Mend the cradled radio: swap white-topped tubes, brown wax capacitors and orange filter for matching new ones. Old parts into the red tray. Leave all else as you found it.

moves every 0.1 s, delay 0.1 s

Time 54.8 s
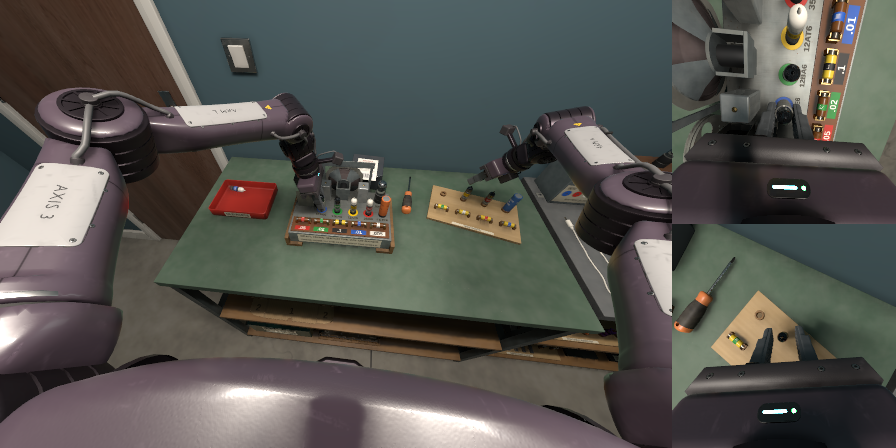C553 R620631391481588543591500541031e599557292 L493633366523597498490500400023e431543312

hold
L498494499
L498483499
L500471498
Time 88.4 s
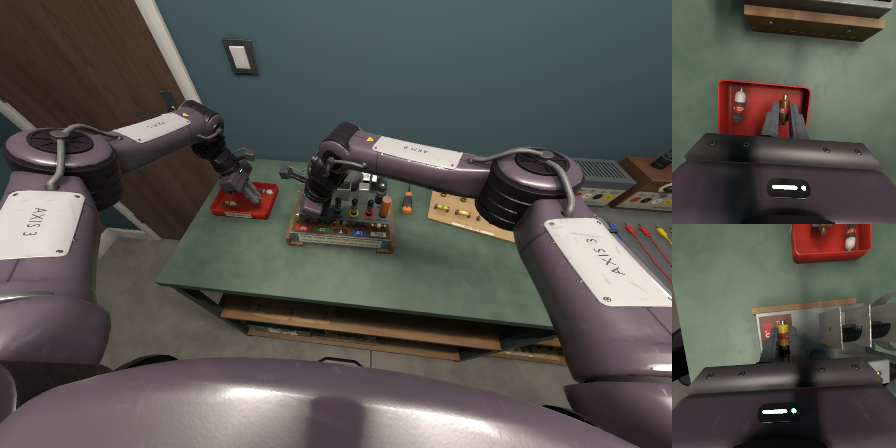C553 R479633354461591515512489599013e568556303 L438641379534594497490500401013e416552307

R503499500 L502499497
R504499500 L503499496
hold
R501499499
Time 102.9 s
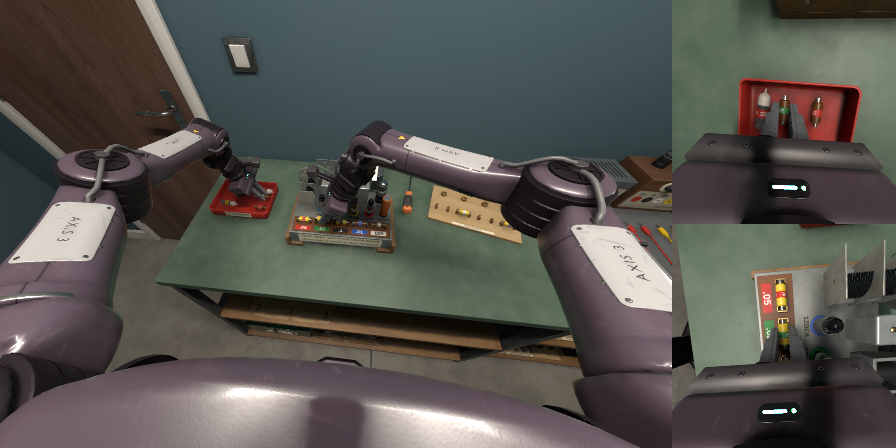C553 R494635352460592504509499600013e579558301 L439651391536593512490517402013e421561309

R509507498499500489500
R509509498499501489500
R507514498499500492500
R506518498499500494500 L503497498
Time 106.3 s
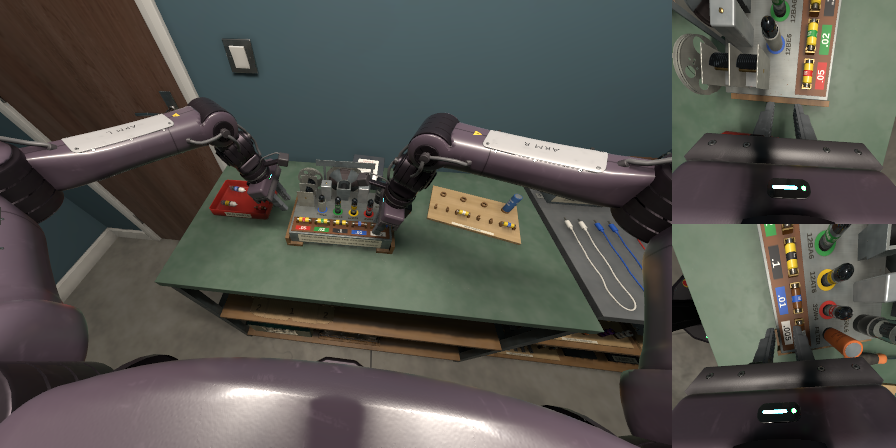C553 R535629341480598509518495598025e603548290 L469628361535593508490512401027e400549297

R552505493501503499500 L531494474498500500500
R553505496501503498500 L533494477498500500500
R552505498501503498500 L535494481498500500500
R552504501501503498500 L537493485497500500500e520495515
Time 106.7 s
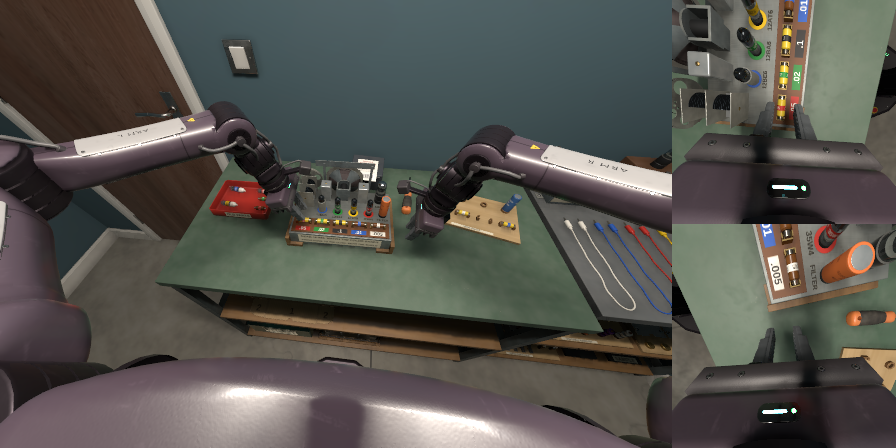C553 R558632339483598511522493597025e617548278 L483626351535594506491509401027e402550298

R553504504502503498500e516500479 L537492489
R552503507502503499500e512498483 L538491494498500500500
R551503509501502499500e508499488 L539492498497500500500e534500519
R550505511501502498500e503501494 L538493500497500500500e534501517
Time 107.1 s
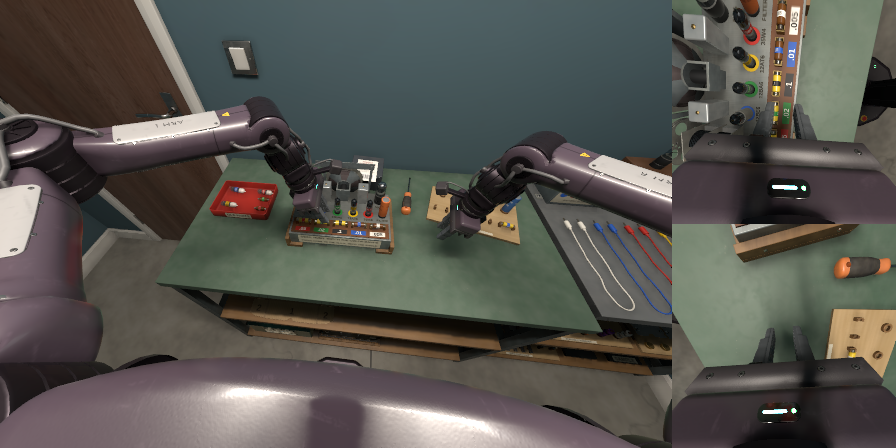C553 R582635342485598514526490596025e624549268 L500623347535594502491506401027e412547305

R549503514501503498500 L537492502498500500500
R549502514501503498500 L535492503498500500500
R549502513501502498500 L530495502498500500500
R549502514502502499500 L522501501
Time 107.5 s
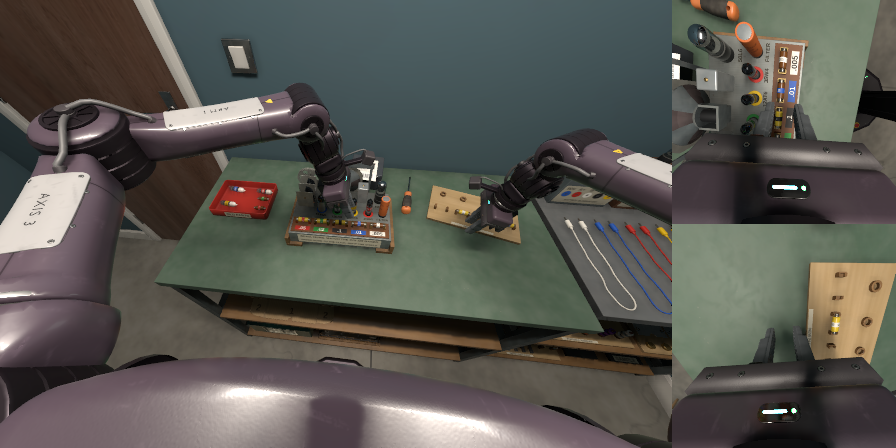C553 R604636348488598516530488595025e625549265 L516620348534594498491501400027e427546311

R549503514502503499500 L514508501499500499500
R548503514501503498500 L506511500
R547502514501502498500 L501511499500500500500
R546502514501502498500 L499506500
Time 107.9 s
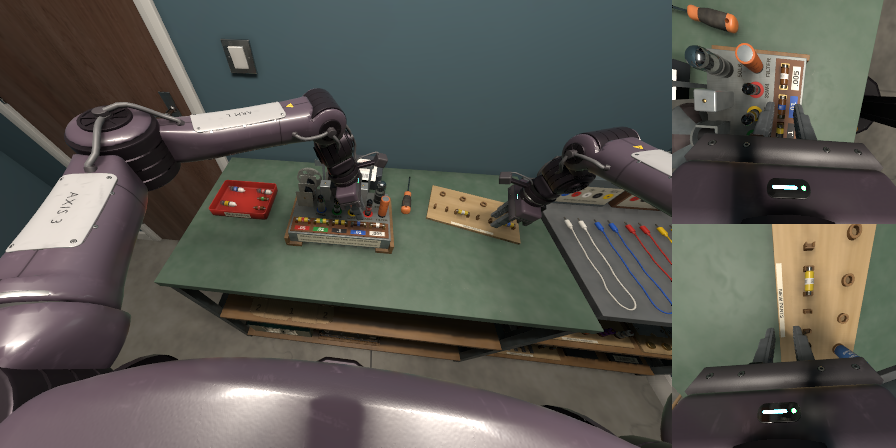C553 R626638355490598518533487593025e623550269 L522623349534594497491500400027e434548313

R543502512501503498500
R533501508
R521500505501501499500 L498500498
R509498502
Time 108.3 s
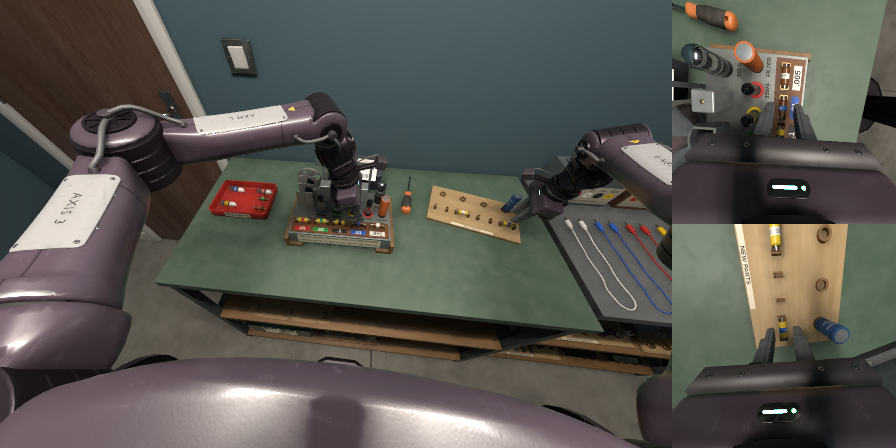C553 R644639360491598519535485592025e614553280 L522625349534594497491500400027e434548313

R501498499501501499500
hold
R498499496
L499499499
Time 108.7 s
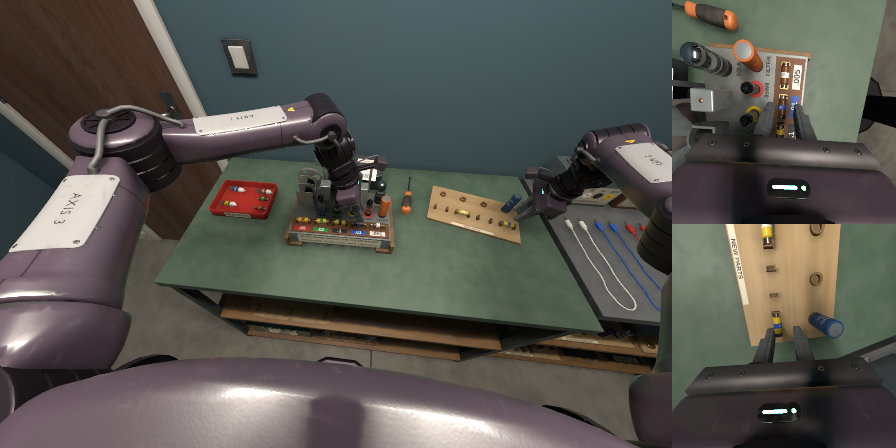C553 R646639361492598520536484592025e611555283 L522625349534594497491500400027e434548313

hold
hold
hold
L497499500
hold
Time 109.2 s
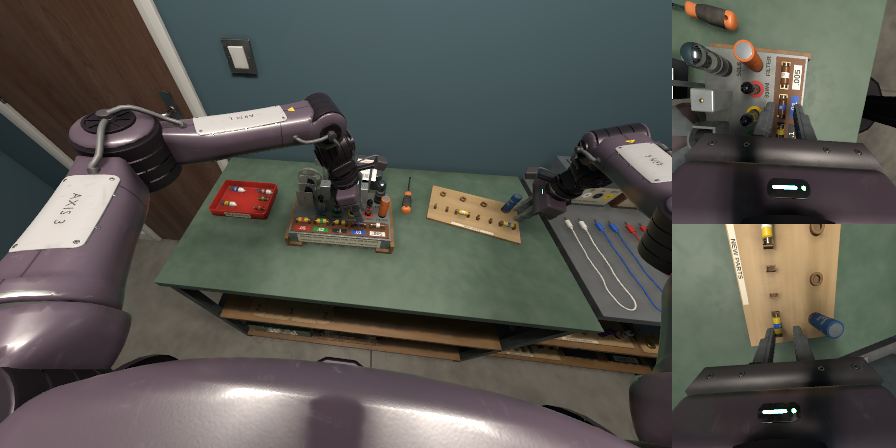C553 R646639361492598520536484592025e611555283 L522625349534594497491500400027e434548313

L498499500
hold
hold
R497504496 L499506499
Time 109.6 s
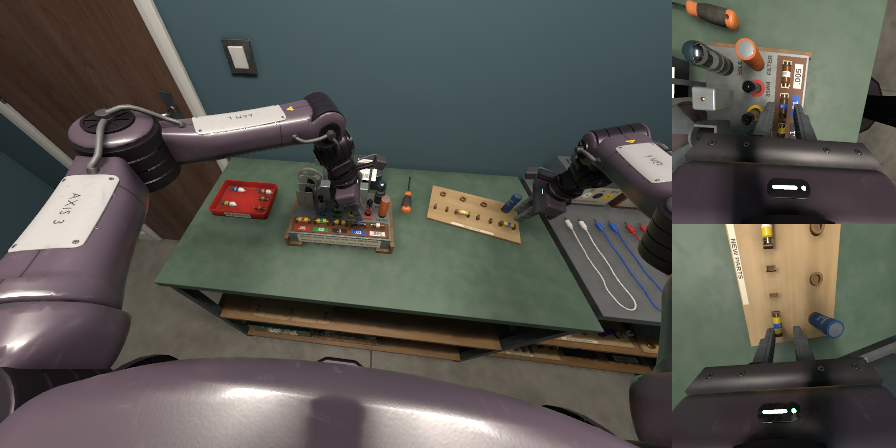C553 R646639361492598520536484592025e611555283 L521625350534594497491500400027e434548313

R496511495 L499513499
R496518495 L499519498
R496521496 L499522498
R496518496 L499520499
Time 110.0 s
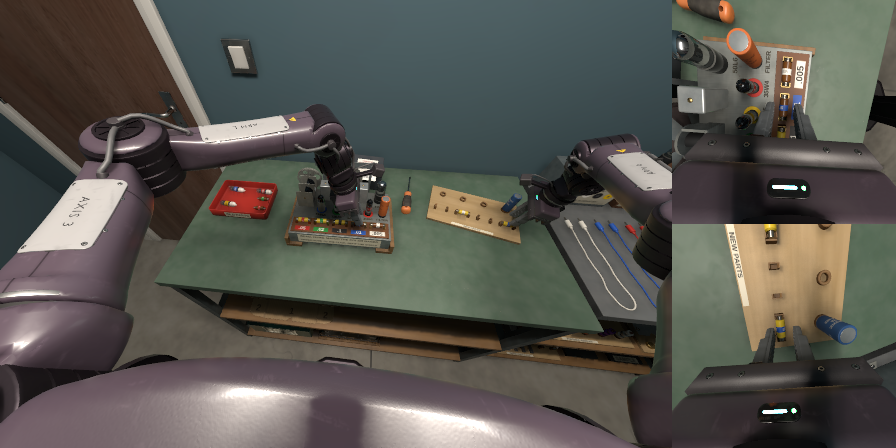C553 R645645360492598520536484592025e612557283 L521631349534594497491500400027e434551314

R497512496 L499514500
R498505497 L499507498
R497501497 L499501498
hold
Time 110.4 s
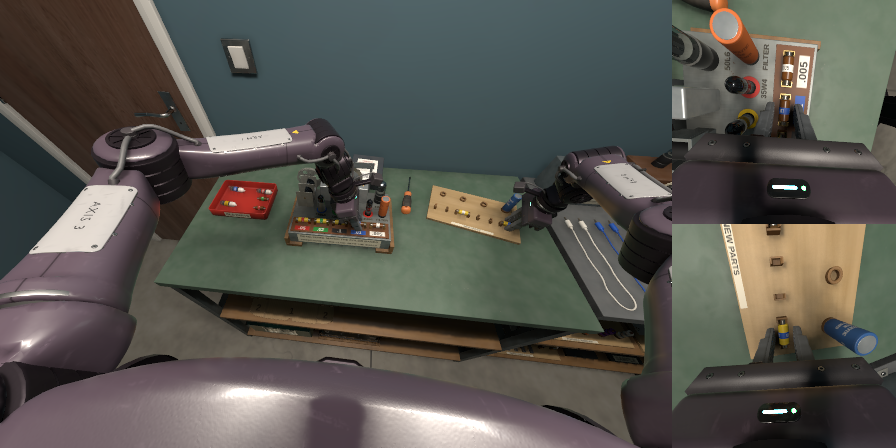C553 R645651359492598520536484592025e610561283 L521637349534594497491500400027e435555313

R498498497500500499475 L498499499500500500473
R498498497
R498498497500500500500 L499499499
hold
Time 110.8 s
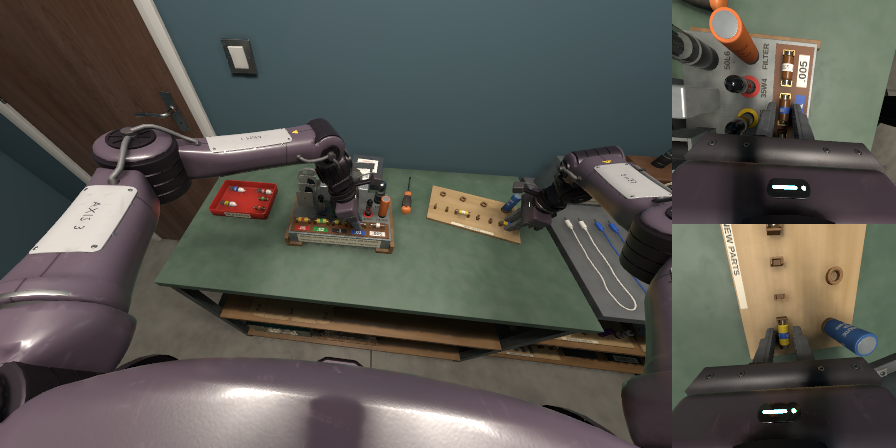C553 R645651360493598520536484592025e611561283 L521637349534594497491500400016e435555314

R497499497
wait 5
L500499499
hold
hold
R498491497 L500493499
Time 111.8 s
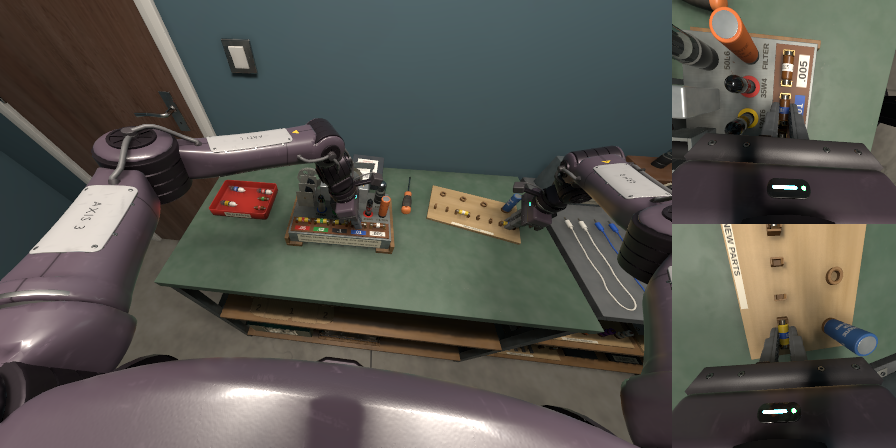C553 R645651360493598520536484592013e611561283 L521637350534594497491500400013e435555314

R496482497 L500487499
R490471495 L499479499
R481465491500499501500 L496476499e497487500
R467472488499498502500 L483487498
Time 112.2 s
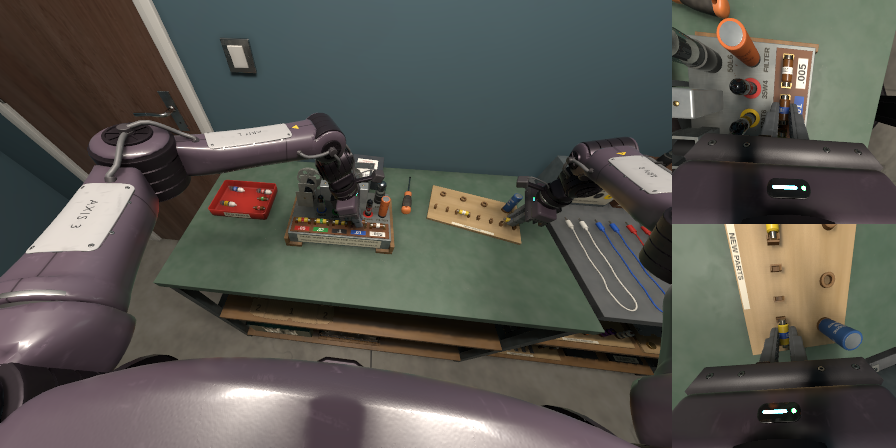C553 R643644359493598520536484592013e614556279 L522632349534594497490500400013e434553313

R455484488498498502500e514488485 L472495501500500501500
R449491489498497502500 L459499503500500502500
R447494488499496502500 L451499503500500502500
R447495487499496503500 L448499503500501502500
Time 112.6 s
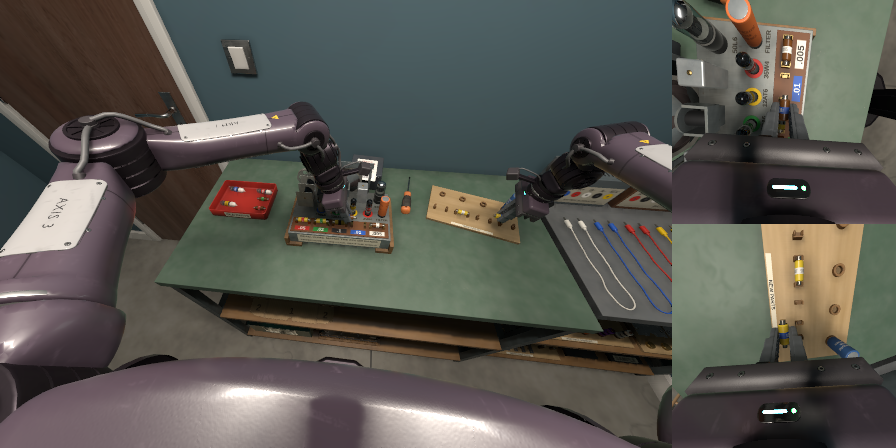C553 R626636355490598518533487593013e622550270 L510629350533594498491501400013e426550312

R449495487499497503500 L448499503500501503500
R450495487499497503500 L448499505500500503500e476493488
R449495488498497503500 L449499508500500502500
R448495490498497502500 L450499511500500502500
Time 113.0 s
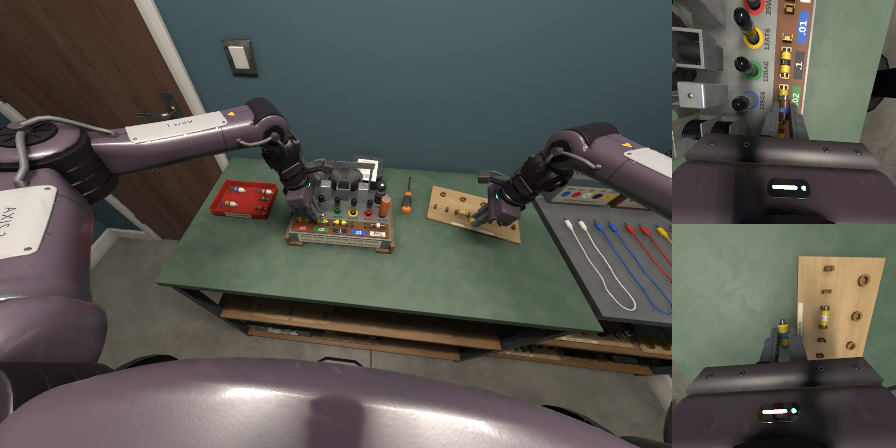C553 R604634350485598516529489595013e625550267 L488629352529596497490500401013e412548305

R447495492499496502500e492498512 L450500514500500502500
R448495493499496503500e491497514 L451499517500500502500
R449494495499497503500e488498517 L452498519500500502500
R448495497498497503500 L454498521501500503500
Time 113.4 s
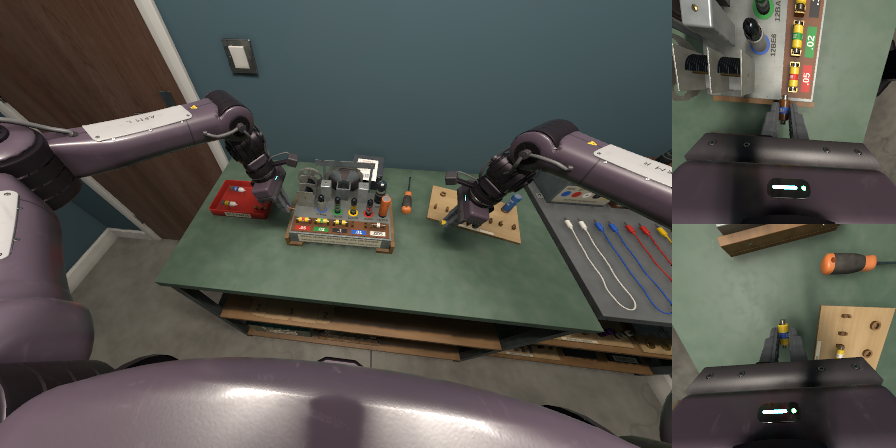C553 R581632346481597513524492597013e623550270 L466629359527596497490500401013e405546301

R448495498498496503500 L455499522
R448494500499496503500 L455499524501500502500
R449495501499496503500 L455500523500501502500
R450494502499496503500 L457501522500501502500
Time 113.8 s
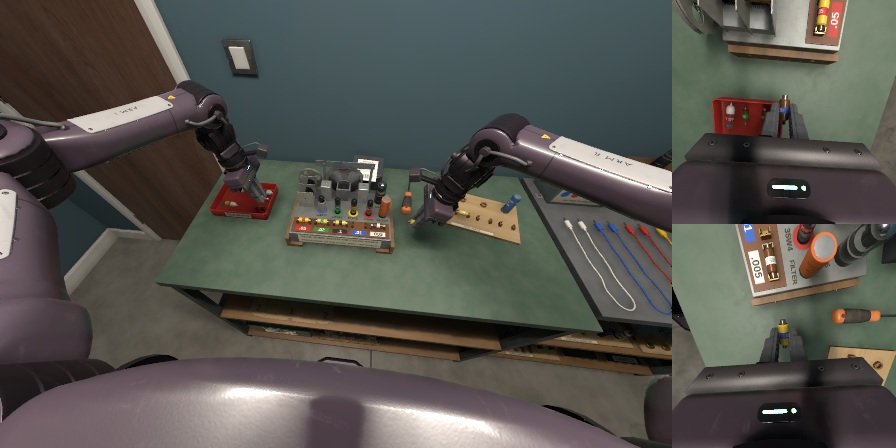C553 R558630346477597509519495598013e616550279 L445629369524597498490500401013e406545301

R450494503499496503500e472498524 L460505520501500503500
R450494504499496503500 L470515515e526511514
R452494504499496503500 L481524509e524516513
R460499503499497503500 L491524504e518517510
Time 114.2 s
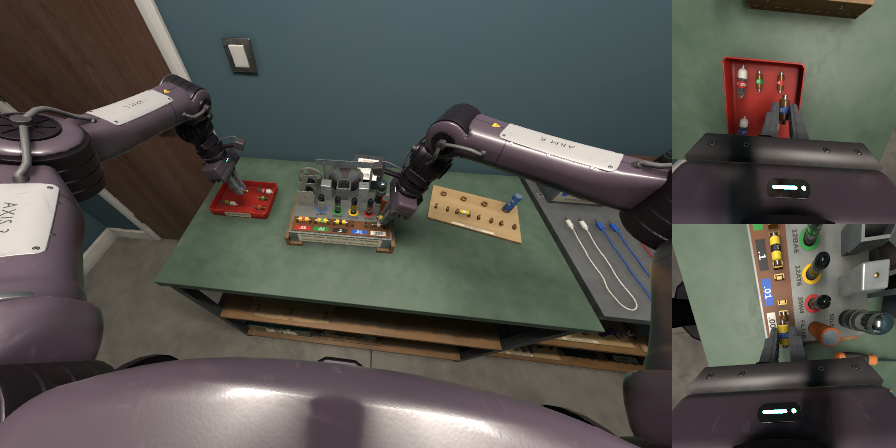C553 R535627347472596506513498599013e604549289 L428632378521598497489500401013e415547306

R471506501499498502500 L498519499e511514506
R484510500 L502509497e507508504
R495514499 Le506505503
R500510499
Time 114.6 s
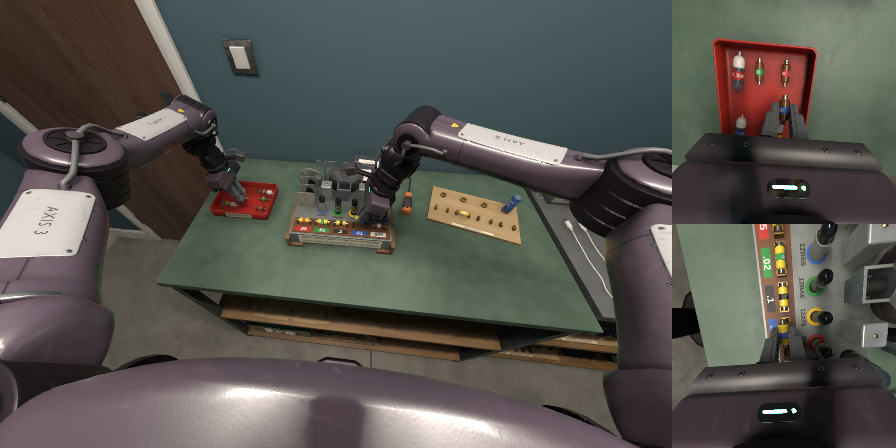C553 R521630349470595503509500600013e595551295 L425641380521598498489500401013e418552308

hold
hold
hold
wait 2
L503499496
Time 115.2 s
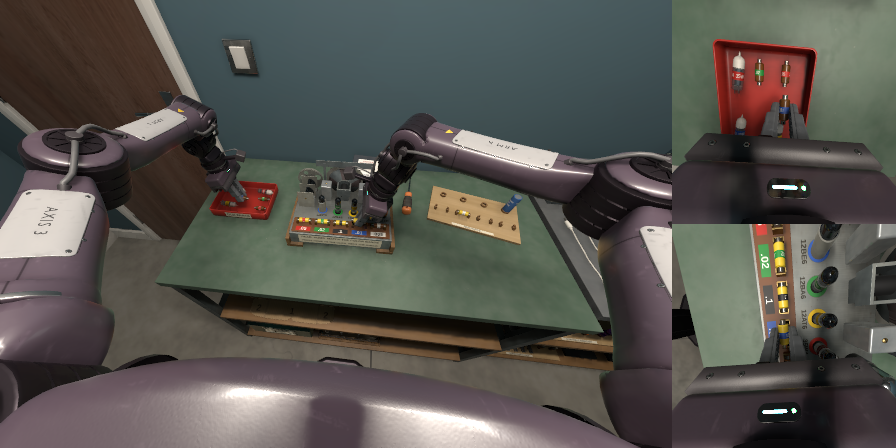C553 R521632349469595503510500600013e594552295 L425641380521598498489500401013e418553308

hold
hold
R503499500 L501504497
R504499501 L501511497
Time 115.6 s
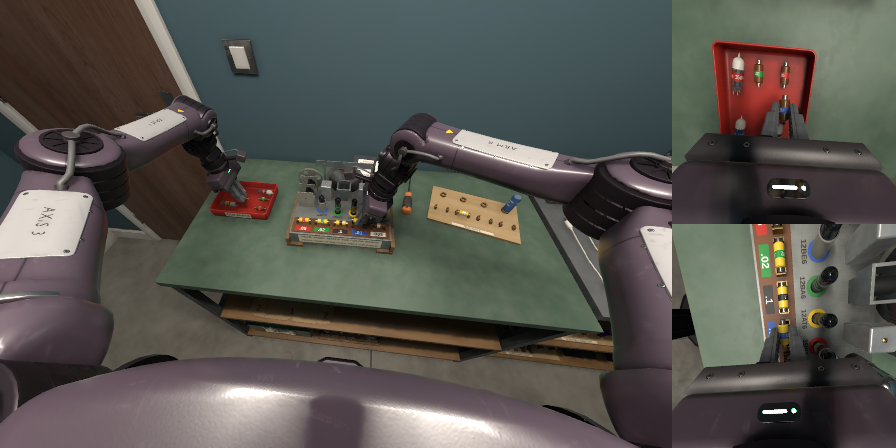C553 R521632349469595503510500600013e594552295 L426641380521598498489500401013e418552308

R504499500 L501518497
R502500499 L501521497500500501500
R501503499 L500519497
R501506499 L501513497500500500510
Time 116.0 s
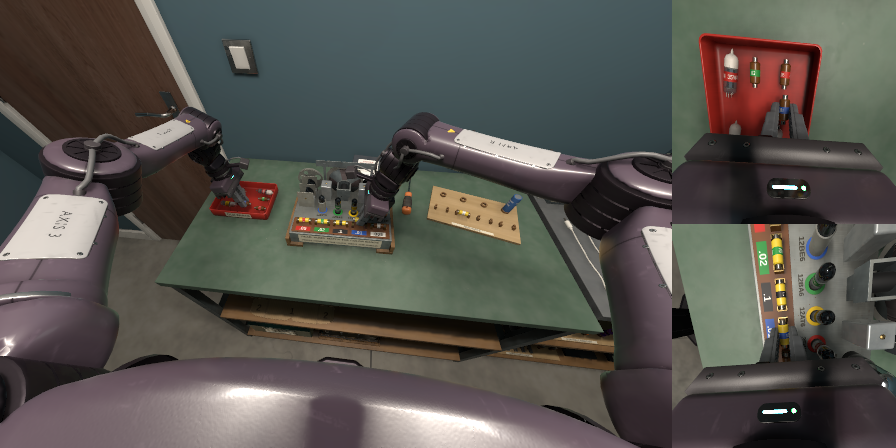C553 R522632349469595503510500600013e595552295 L426649380521598497489500401013e420557309

R501506498 L501506497500500500509
R501506498
R503505498
R506505498500500499500
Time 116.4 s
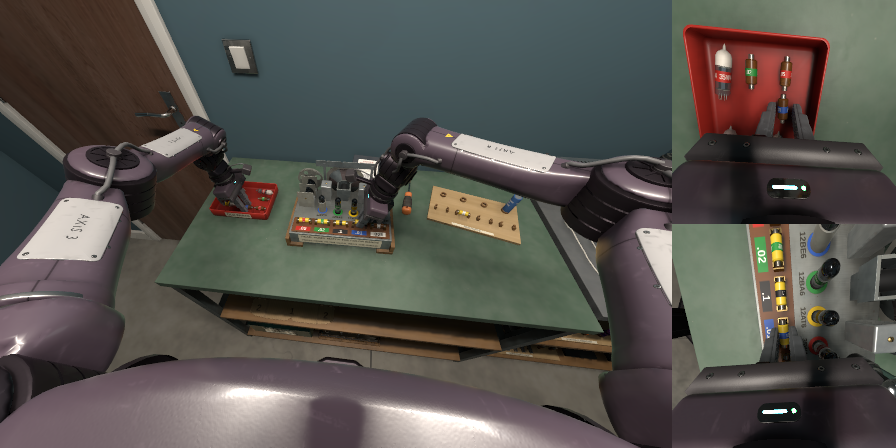C553 R522635349469595503510500600013e594554295 L426653380521598497489500401023e422560309

R508506498499500495500
R509506498498500492500 L502497497
R510507498499500490500 L502490497
R509509498499500489500 L502480497
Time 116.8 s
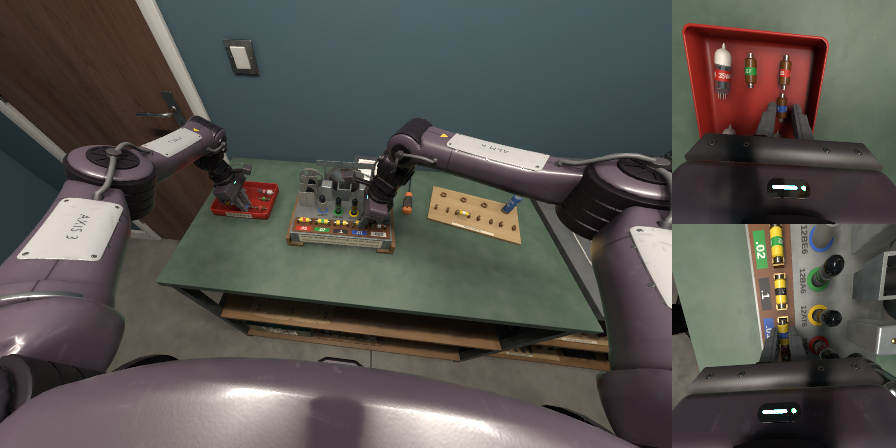C553 R523636350474597502509500600013e593553297 L426653380521598497489500401022e423560309

R508513498499500491500 L503468497
R507517498499500494500 L502461498
R505515498 L502466498
R504514498 L502477498
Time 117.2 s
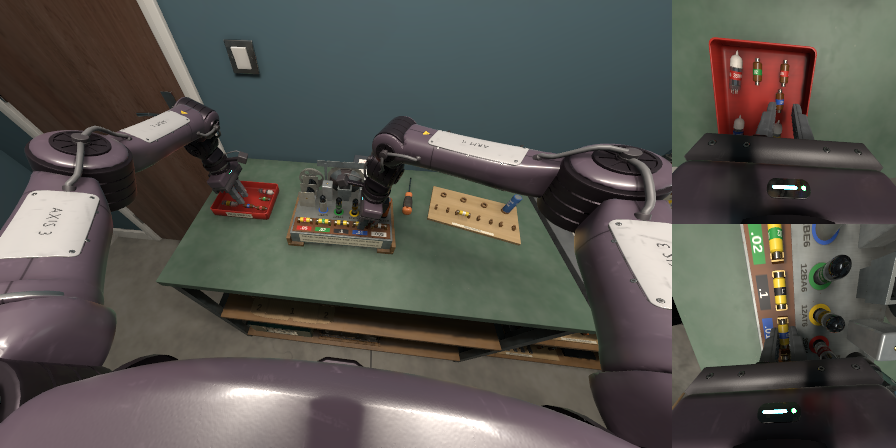C553 R523638350484599502509500600013e587552300 L426640380521598498489500401022e419552309

R503509498 L502490499
R502505498e493497502 L501497500
R501501498e493493502
R501498498e495493502
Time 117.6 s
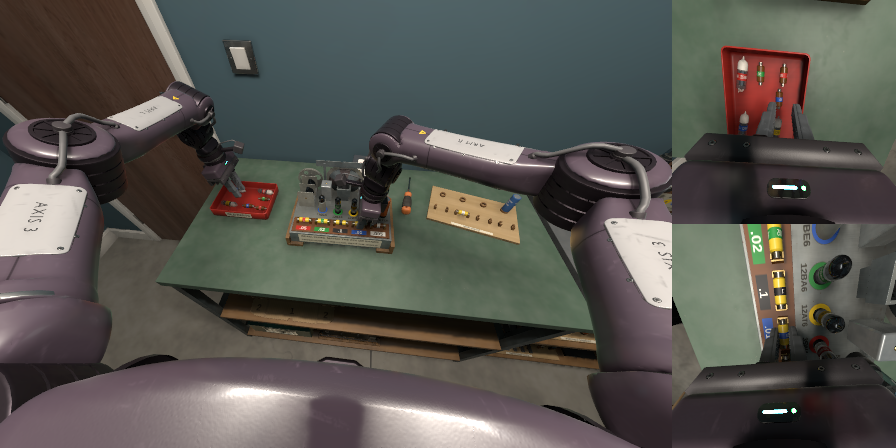C553 R522638350485599501509500600013e585551300 L426634380520598497489500401022e419549309

R501497499
hold
hold
hold
